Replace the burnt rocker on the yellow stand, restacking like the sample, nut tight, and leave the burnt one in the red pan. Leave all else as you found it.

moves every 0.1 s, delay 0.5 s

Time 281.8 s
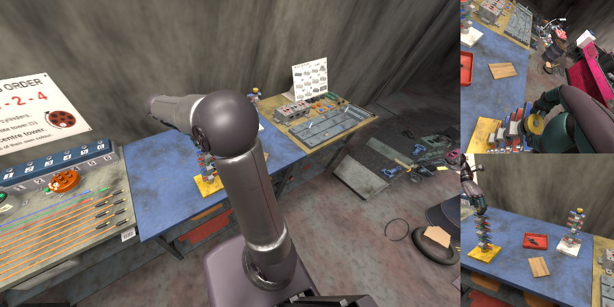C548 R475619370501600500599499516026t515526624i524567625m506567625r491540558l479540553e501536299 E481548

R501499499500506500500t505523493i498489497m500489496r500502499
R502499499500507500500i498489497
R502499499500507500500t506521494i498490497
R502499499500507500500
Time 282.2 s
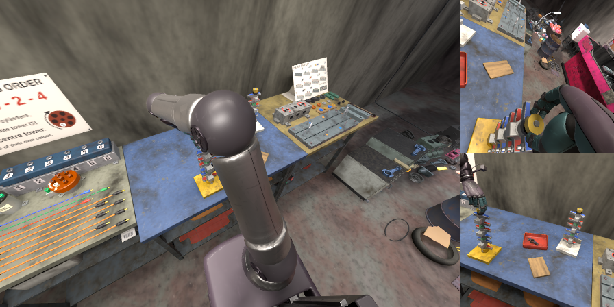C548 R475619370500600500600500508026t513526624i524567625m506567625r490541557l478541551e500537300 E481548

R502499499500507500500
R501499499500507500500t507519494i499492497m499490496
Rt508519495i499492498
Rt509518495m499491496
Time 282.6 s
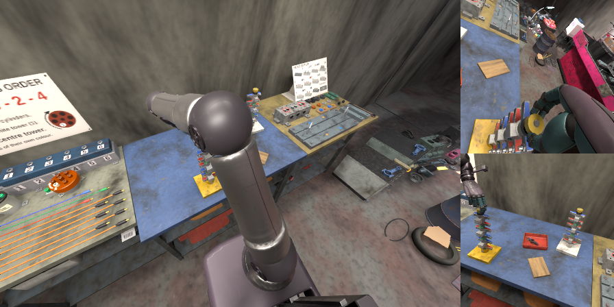C548 R475619370501600500600499501025t512526624i524566625m507567625r490543556l478542551e499538301 E481548

Rt509519495i498492498m499490496
R502499499500501501500
hold
hold
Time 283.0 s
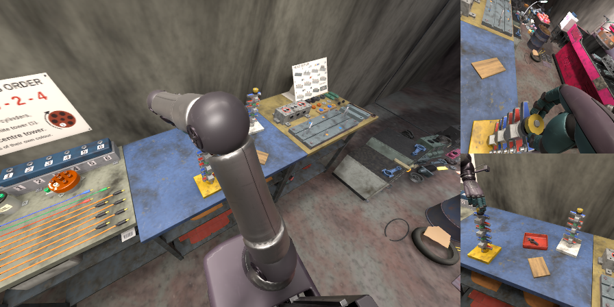C548 R475619370501600500600499494025t512526624i524566625m507567625r490543556l478542551e498539303 E481548

R502499499500503500500t509518495m500491497
R502499499500505500500
R502499499500506500500
R502499499500507500500
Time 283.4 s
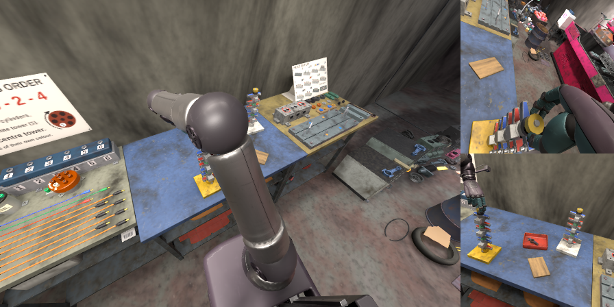C548 R475619370501600500600500492025t512527624i524566625m506567625r490543556l478542551e498538303 E481548

R502499499500507500500
R502499499500507500500t510518495
R502499499500507500500
R502499500500507500500
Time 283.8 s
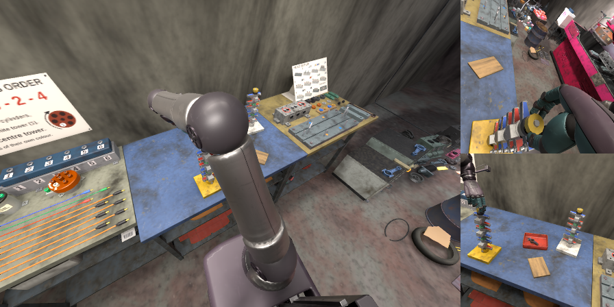C548 R475619370500600500599500490025t513526624i524566625m507567625r490543556l478542551e497539303 E481548

R502499500500507500500
R502499500500507500500
hold
hold
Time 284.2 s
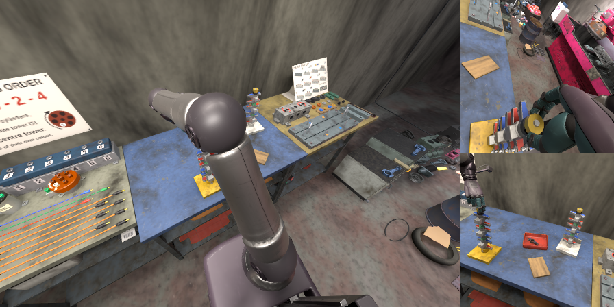C548 R475619370500600500599500484025t513526624i524566625m507567625r490543556l478542551e497539304 E481548

hold
R502499499500503500500t511518495m499491497
R502499499500505500500
R502499500500507500500
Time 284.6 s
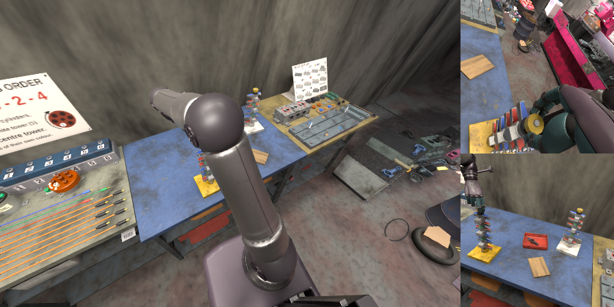C548 R475619370501600500597499476025t513526624i524566625m507567625r490543556l478542551e496540305 E481548

R502499500500507500500
R502499500500508501500
R502499500500508501500
R502499500500508500500
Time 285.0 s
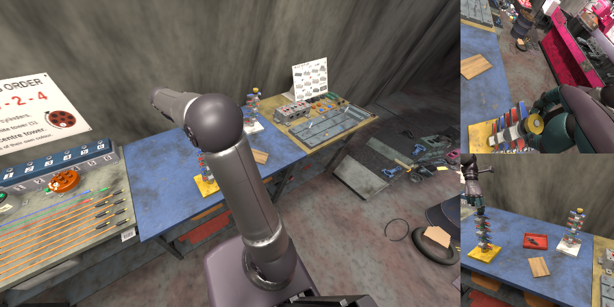C548 R475619370501600500597499474025t514526624i524566625m506566625r490543556l478542551e496541306 E481548

R502499500500508500500
R502499499500507500500
R502499499500507500500
hold
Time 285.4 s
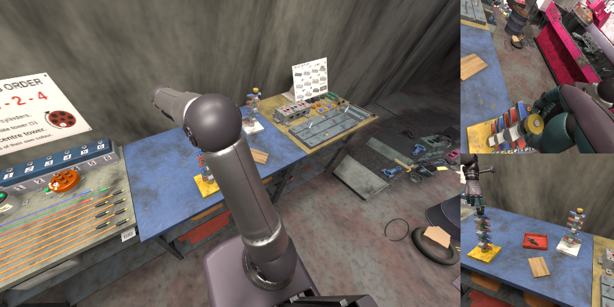C548 R475619370500600500594500467025t514526624i524566625m506566625r490543556l478542551e495542307 E481548

hold
hold
Rt511518495
Rm500492497
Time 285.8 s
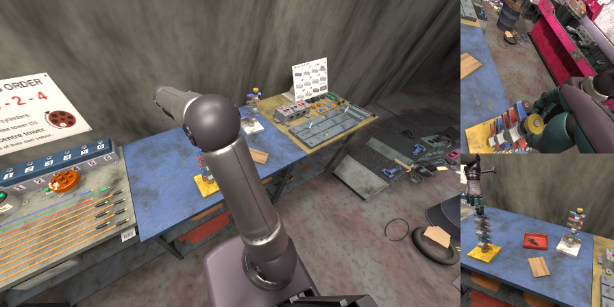C548 R475619370500600500592500460025t514526624i524566625m506566625r490543556l478542551e495542308 E481548

hold
R502499500500503500500
R502499500500505500500
R502499500500507500500
R502499500500507500500
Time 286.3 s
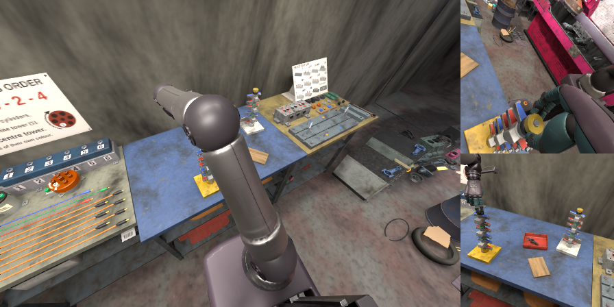C548 R475619370500600500591499457025t514526624i524566625m506566625r490543556l478542551e495543308 E481548

R502499500500508500500
R502499500501508500500
R502499500501508500500
R502499500500508501500
R502499500500508501500
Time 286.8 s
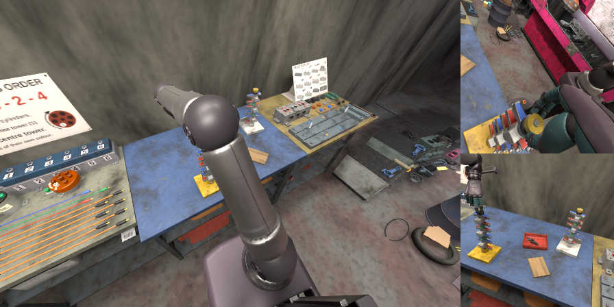C548 R475619370501600499588499453025t514526624i524566625m506566625r490543556l478542551e494543309 E481548

R502499500500508500500
R502499500500507500500
R502499500500505500500
hold
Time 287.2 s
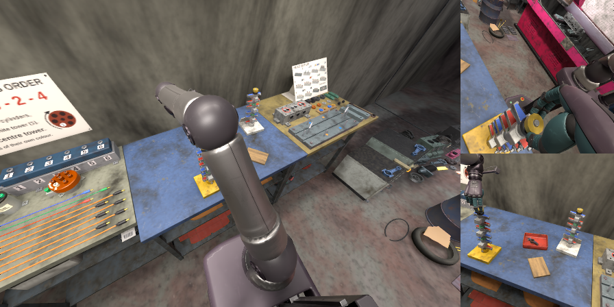C548 R475619370501600500584499446025t513526624i524566625m507566625r490543556l478542551e494544310 E481548

hold
hold
R502499499500494500500e504498499
R502499499500487500500t510513497i498494499m499494498
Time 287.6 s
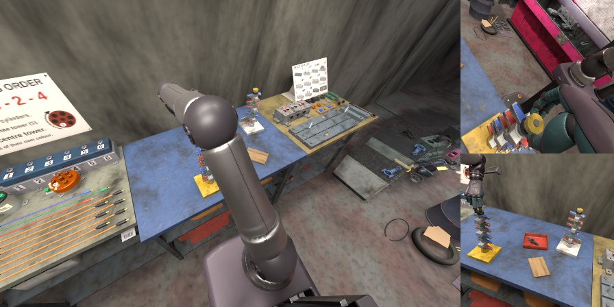C548 R475619370500600500581499441025t512527624i524566625m507566625r490543556l478542551e494544311 E481548

R502499499500487500500t503504499i499498499m500498499
Rt500499500i500501500m500501500
Rt499497500i501503500m501504500
Rt500496500i500505500m500506500
Rt502494500i500507500m500508500r500498504l500498504
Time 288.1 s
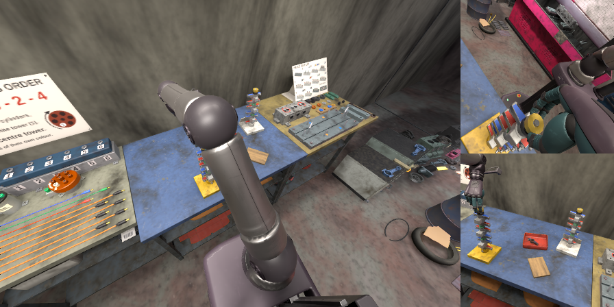C548 R475619370500600499582499443025t512526624i524566625m507566625r490543556l478542551e495544311 E481548

R501499499t503495500m500505500r500499504l500499503
Rt502498500r500498507l501498505
R501499499500498501500r500500504
R501499499500488501500t501500500r500500503l500500502
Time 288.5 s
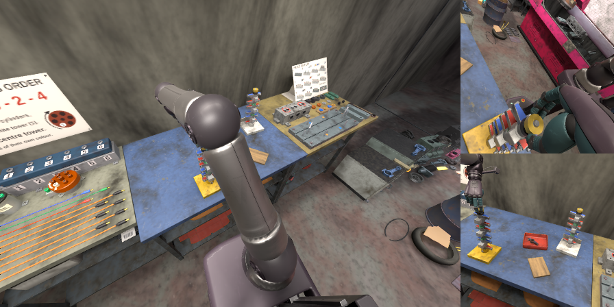C548 R475619370501600499587499451031t511523624i524568625m507569625r490543556l478542551e495543310 E481548

R501499499500477500500r500500502l500500502
R501499499500471500500r500500502
R501499499500471500500t500505500i499495500m500495500r500499503l501499503
R502499500501477500500t500503500i499499500m500499500r500499502
